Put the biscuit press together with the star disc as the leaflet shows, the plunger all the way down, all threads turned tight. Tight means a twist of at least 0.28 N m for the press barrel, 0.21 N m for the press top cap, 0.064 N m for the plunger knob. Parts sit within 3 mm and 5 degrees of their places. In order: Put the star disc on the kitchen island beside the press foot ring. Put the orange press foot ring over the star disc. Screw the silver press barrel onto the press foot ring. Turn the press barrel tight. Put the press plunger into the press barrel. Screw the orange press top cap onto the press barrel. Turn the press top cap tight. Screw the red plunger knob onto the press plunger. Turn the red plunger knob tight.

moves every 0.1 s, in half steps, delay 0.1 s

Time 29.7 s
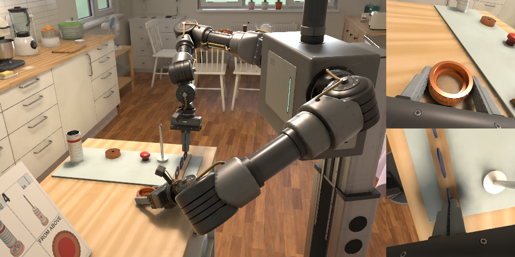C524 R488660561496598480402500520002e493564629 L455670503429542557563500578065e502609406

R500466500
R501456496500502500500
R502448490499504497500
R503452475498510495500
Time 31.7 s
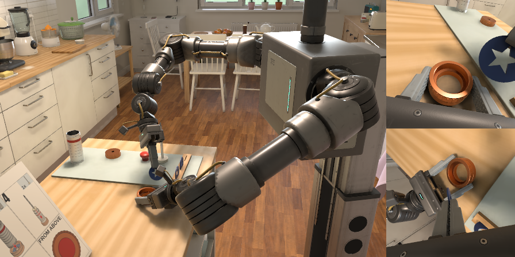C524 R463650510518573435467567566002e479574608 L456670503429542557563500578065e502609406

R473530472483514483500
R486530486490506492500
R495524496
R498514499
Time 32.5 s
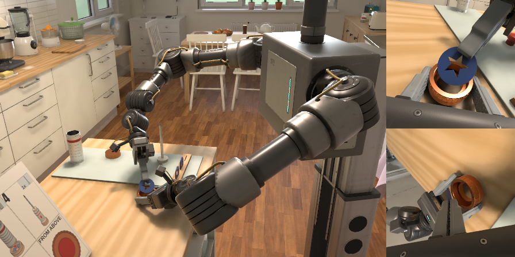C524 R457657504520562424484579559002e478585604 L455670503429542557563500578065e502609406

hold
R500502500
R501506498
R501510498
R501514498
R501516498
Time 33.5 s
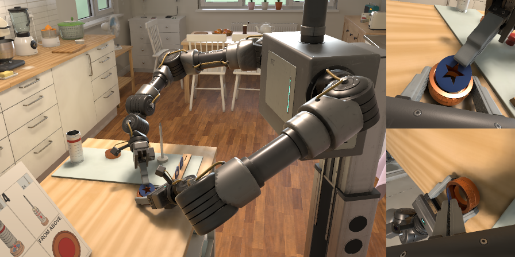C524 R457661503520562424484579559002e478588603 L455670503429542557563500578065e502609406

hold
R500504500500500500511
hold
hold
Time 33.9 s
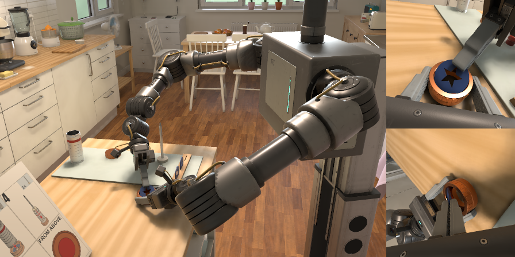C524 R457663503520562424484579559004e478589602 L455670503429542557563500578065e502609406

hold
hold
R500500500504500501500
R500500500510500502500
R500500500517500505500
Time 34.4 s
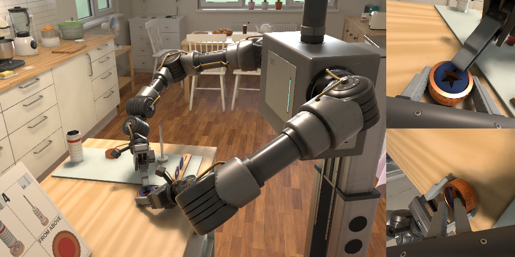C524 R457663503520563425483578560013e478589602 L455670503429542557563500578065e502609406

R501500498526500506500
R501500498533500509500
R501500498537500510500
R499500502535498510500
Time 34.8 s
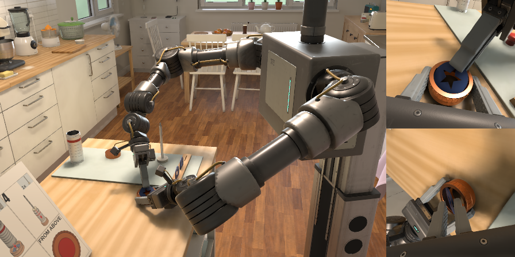C524 R457663503517575436481566573013e475583597 L455670503429542557563500578065e502609406

R498498506533500509500
R496498509526500506500
R497496512522500504500
R497492518516500504500
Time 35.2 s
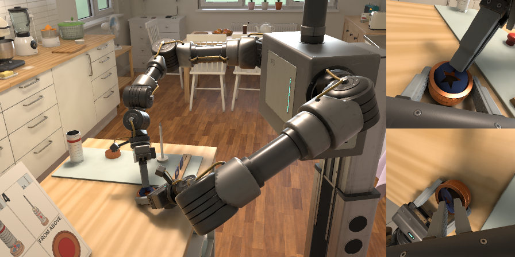C524 R457663504513587452477550584013e472575589 L455670503429542557563500578065e502609406

R494484519514500503500
R495480524512500503500
R494476521512500503500e499460491
R496478516509500504500e500466496
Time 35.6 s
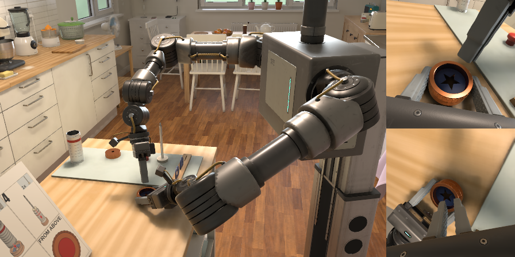C524 R456660508511591460476541588013e472570587 L455670503429542557563500578065e502609406

R498484510507500503500
R500492506
hold
hold
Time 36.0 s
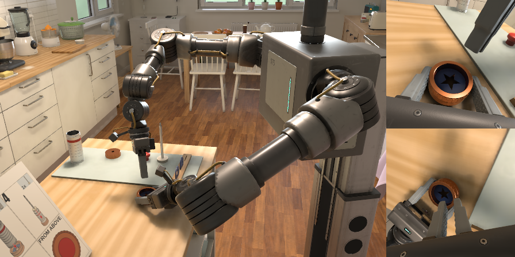C524 R455657510509593464476537590013e472566587 L455670503429542557563500578065e502609406

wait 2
R502500501 L501500503 B500500501
R501500503 L500500504 B500500503
R502500505 L502500505 B500500505
R501500507 L501500507 B501500507
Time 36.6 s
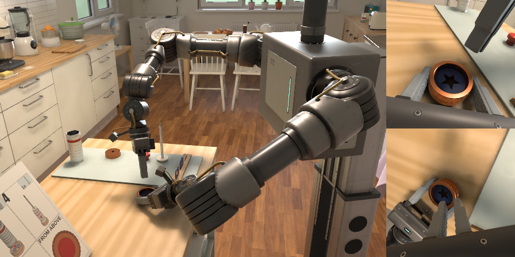C524 R455657510509593464476537590013e472565587 L455670503429542556562500578065e502609406

R503500510500502500500 L503500508500502500500 B501500509
R502500512 L502500512500504500500 B501500511
R503500514500504500500 L502500516 B501500513
R505498519500504500500 L503500520500504500500 B502500514
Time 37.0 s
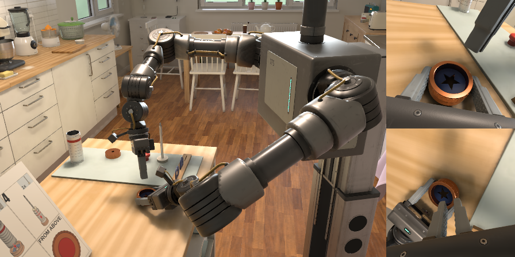C524 R455657508510593464474537589013e470566586 L456670501428542556561500579065e504610405

R504500523500506500500 L503500525500504500500 B502500515
R503500529500506500500 L502500527500506500500 B501500517
R504500532501506498500 L501500529500506500500 B501500519
R506498535500506500500 L503500531500508500500 B502500520
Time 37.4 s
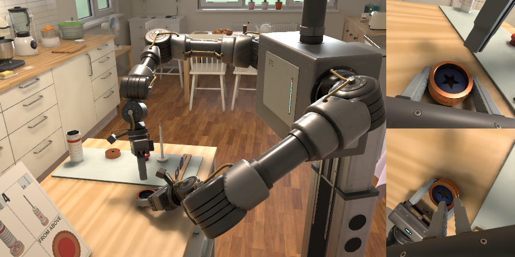C524 R455657507510593464473537589013e467566585 L456670500428542555560500580065e507610404

R506500535500508500500 L505500536500508500500 B502500521
R504502538500508500500 L503500540500508500500e486496529 B502500522
R506500543501508498500 L504500543500508500500 B502500524
R505498545500510500500 L504500543500510500500 B503500525
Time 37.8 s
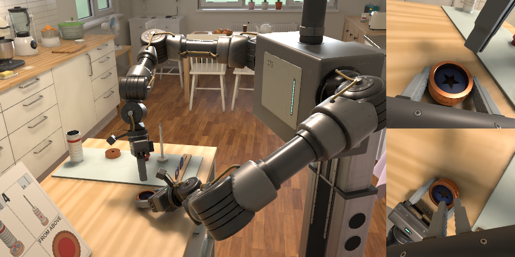C524 R455657505511593464473538589013e463566584 L456670498427542554559500580065e510610403

R507500548500510500500 L504500545500510500500 B502500525
R507500548500510500500 L503500546500510500500 B502500525
R505500552502510501500 L503500551500510500500 B502500526
R507500552500510500500 L504500553500512500500 B503500526
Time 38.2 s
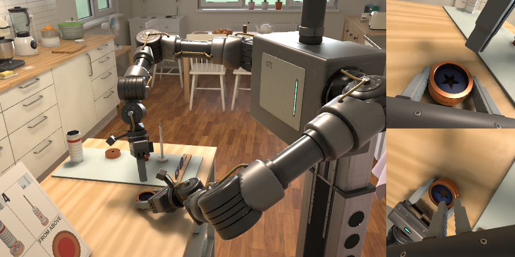C524 R455657504511593464472538588013e459566584 L456670497426542553559500581065e514610403

R507502552500510500500e516494552 L503500553500512500500 B503500525
R504502553500512500500 L503500553500512500500 B502500525
R505500552500512500500 L503500553500510500500 B502500525
R507498552501512498500 L505500552500510500500 B502500525
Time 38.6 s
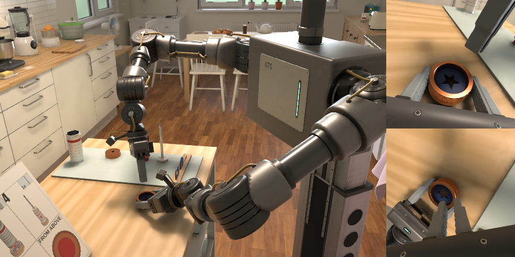C524 R455657504511593464471537588013e454565584 L456670497427542553559500581065e518610403

R507498552501510498500 L505500552500510500500 B503500525
R503500551500510500500 L503500551500512500500 B502500524
R504500549500510500500 L502500548500512500500e484496535 B502500522
R504500549500510500500 L504500549500510500500e484496535 B502500521
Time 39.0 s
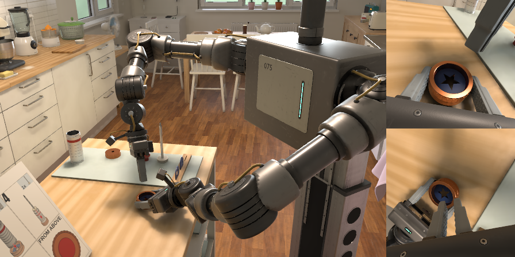C524 R455657504511593464472537588013e451566585 L456670497427542553559500581065e522611404

R507500548500510500500 L502500548500510500500 B502500520
R505502545500510500500 L503500546500510500500 B502500519
R504500543500508500500 L501500541500510500500 B502500518
R503500540500508500500 L503500540500508500500 B502500516
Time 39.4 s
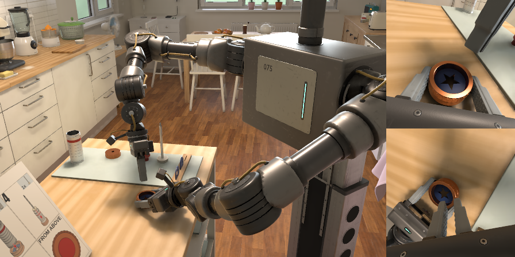C524 R455657505511593464473538589013e449566586 L455670498427542554560500580065e524610406

R505500536500508500500 L502500538500508500500 B501500515
R504500534500508500500 L503500536500506500500 B501500513
R503500531500506500500 L503500531500506500500 B501500511
R501500529502506501500 L501500529500506500500 B501500509
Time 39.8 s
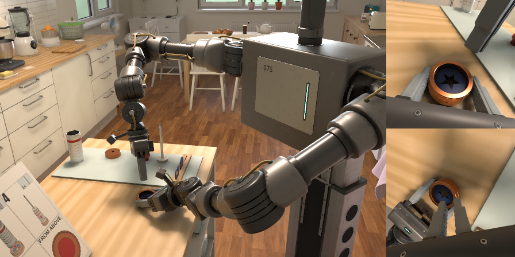C524 R455657506510593464473538589013e449567588 L456670499428542555560500580065e526611408

R503500525 L499500523500506500500 B500500507
R503500520500504500500 L501500520 B500500505
R502500516 L500500515500504500500 B500500503
R501500513500504500500 L501500513
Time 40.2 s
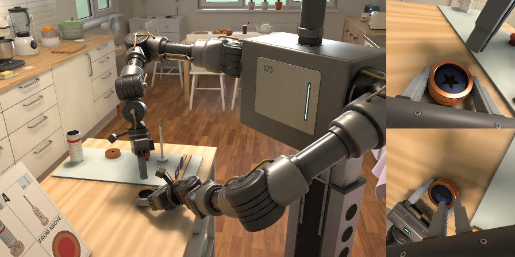C524 R455657508510593464474537589013e449567590 L455670501428542556561500579065e527611410

R501500509 L499500508
R500500506 L500500506
L500500504
R501498503
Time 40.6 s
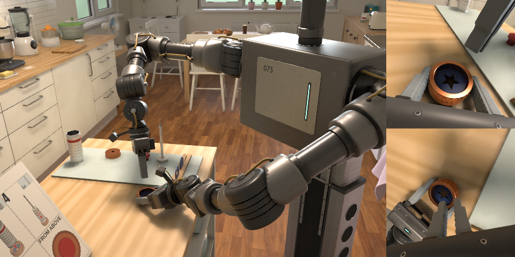C524 R455657510509593464475537589013e450568591 L456670503429542556562500578065e527611411

hold
hold
hold
R497492503500498500500
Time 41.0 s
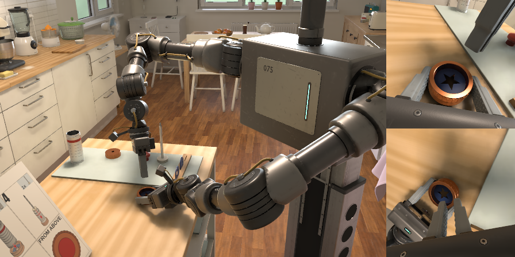C524 R455657510509593464475537590013e450568592 L456670503429542556562500578065e527611411

R487484510501494503500
R469472524504486506500
R450466538506476511540
R425460558507464514540
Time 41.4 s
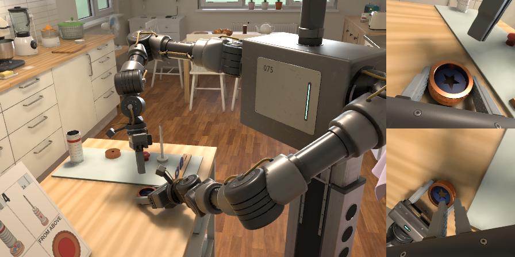C524 R452654513509594466469535588013e451566593 L456670503429542556562500578065e527611411

R408458573510454517540
R393458584512448518540
R390460587514446519536e505470504
R387460588514444519500e500466494
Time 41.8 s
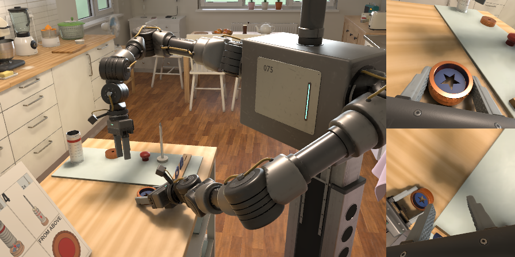C524 R434646527508596474441525577062e454563598 L456670503429542556562500578065e527611411

R384460589514444519500
R387460588516442515500
R384460589516442513500
R387460588516442513500
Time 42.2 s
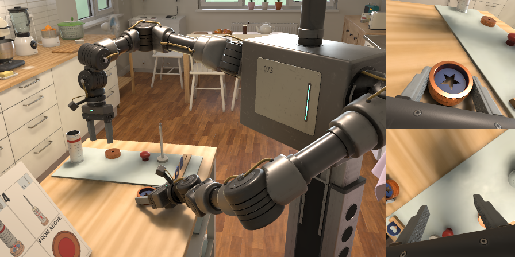C524 R413638544505599484415512552076e453557596 L456670503429542556562500578065e527611411

R387460588517444511500
R396470581517448511500
R407482570516454509500
R428500555512464507500
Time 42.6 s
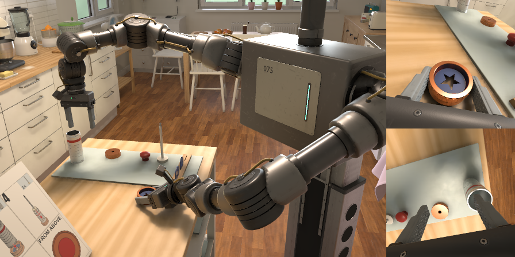C524 R393632559502600495402503520076e449552584 L456670503429542556562500578065e527611411

R448512537509474506500
R472522521
R488522508504494501500
R497516501
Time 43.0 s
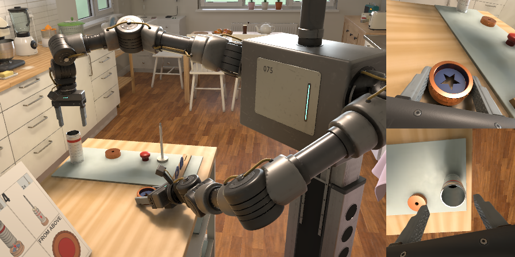C524 R384634566500600499400500505076e445553574 L456670503429542556562500578065e527611411

hold
hold
hold
hold
R500504500
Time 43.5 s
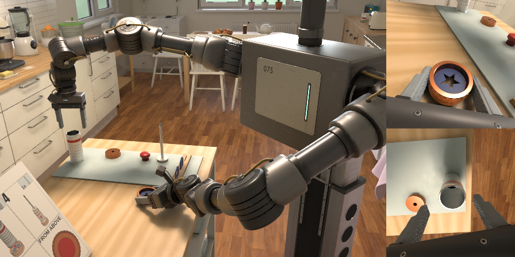C524 R384636566500600500400500504076e444554573 L456670503429542556562500578065e527611411

R498510499
R498520499
R497528497
R497538497
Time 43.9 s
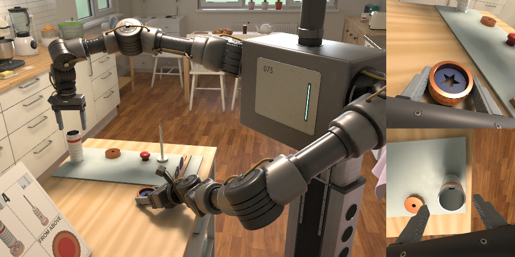C524 R384638566500600500400500504076e444555573 L456670503429542556562500578065e527611411

R497544497
R499544497
R498538499
R500528500
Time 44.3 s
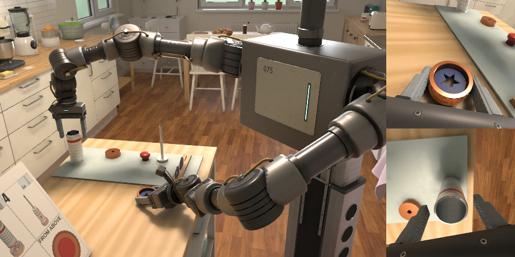C524 R383646565500600500400500504076e443560572 L456670503429542556562500578065e527611411

R500520500
hold
hold
hold
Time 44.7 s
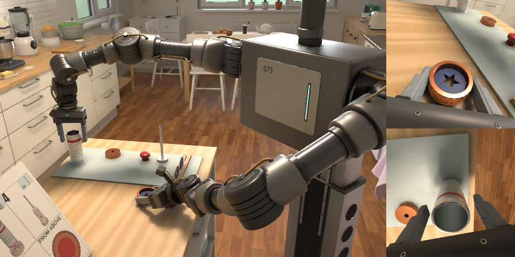C524 R383649565500600500400500504076e442562572 L456670503429542556562500578065e527611411

R500500500500500500495
hold
hold
R500500500500500500495
hold
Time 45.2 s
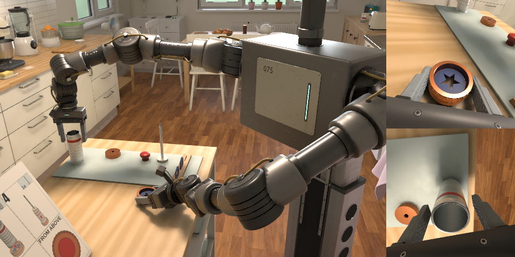C524 R383650565500600500400500504066e442562572 L456670503429542556562500578065e527611411

R501498498500500500495
hold
R501498498500500500495
R502500501
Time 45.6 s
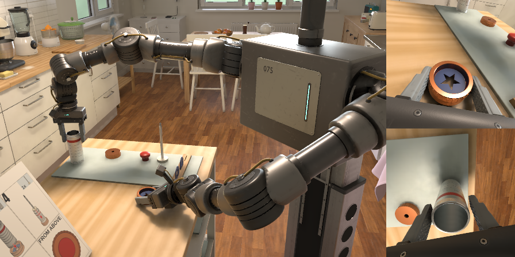C524 R383649565500600500400500504056e442562571 L456670503429542556562500578065e527611411

R502500501500500500495
hold
R500500500500500500495
hold
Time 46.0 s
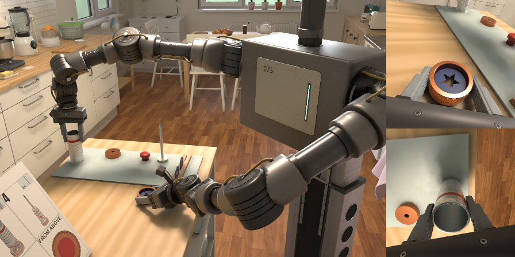C524 R383649565500600500400500504050e442562572 L456670503429542556562500578065e527611411

R500500500500500500495
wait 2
R501492498
R507482494500496500500
R520472482500488500500
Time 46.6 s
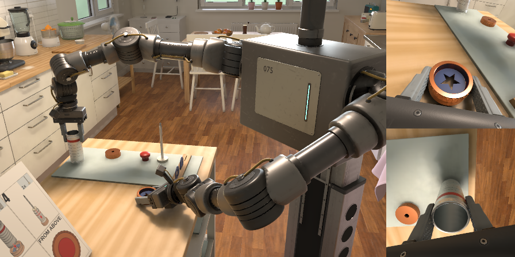C524 R383649565500600500400500504050e442562572 L456670503429542556562500578065e527611411

R539468466500476500500
R565468444500462500500
R586474427500448500500
R602480414500440500500
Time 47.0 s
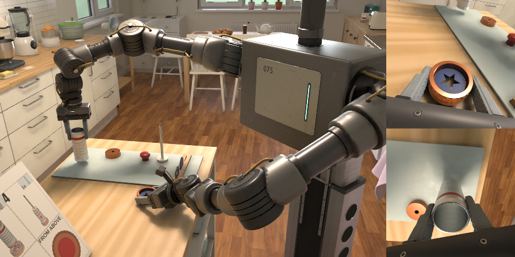C524 R392644558500600501401500486050e445557578 L455670503429542556562500578065e527611411

R608488408498434499500
R614490404499430497500
R614492404499430497500
R613492401501430498500
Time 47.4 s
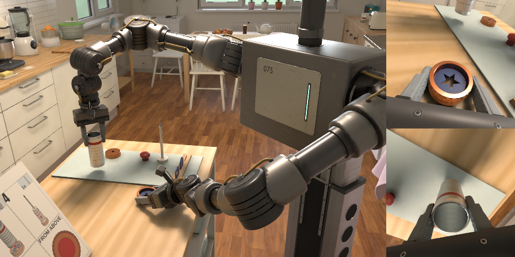C524 R411641541499600500416499446050e449553585 L455670503429542556562500578065e527611411

R614492399501430498500
R613492401501432498500e484474444
R615492402499432497500e483472431
R614494404499432497500e482472417
